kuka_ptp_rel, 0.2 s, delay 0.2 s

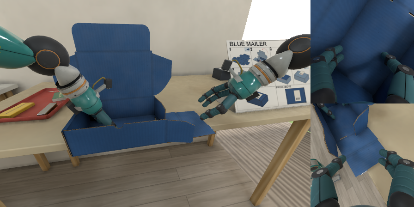R joints 40 68 -38 98 100 -47 48, 513 -237 874, 35 62 -70, 88 -48 1, 79, tips 0 -48 146, 12 48 146, -12 48 146. L joints 84 45 -88 86 -100 45 -85, 551 61 822, 26 -33 -91, -84 -54 -4, 91, tips 0 54 145, 12 -54 147, -12 -53 146. Torso joints 476. Base. Head -11 26. Camera 196 -17 1060, 88 -17 -44, -19 -98 0

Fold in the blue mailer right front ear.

R: PTP_REL {A1 -2.06, A2 2.11, A3 -1.40, A4 5.84, A5 -3.85, A6 3.52, A7 5.34}
R: GRIP(70.3)
R: SET_thumb({thumb_x 0.0, thumb_y 2.1, thumb_z 0.0})
R: SET_index({index_x 0.0, index_y -2.0, index_z 0.0})
R: SET_middle({middle_x 0.0, middle_y -1.5, middle_z 0.0})
L: PTP_REL {A1 0.31, A2 0.24, A3 0.07, A4 0.34, A5 -0.13, A6 0.12, A7 0.24}
L: GRIP(94.1)
SET_torso({t1 -1.1})
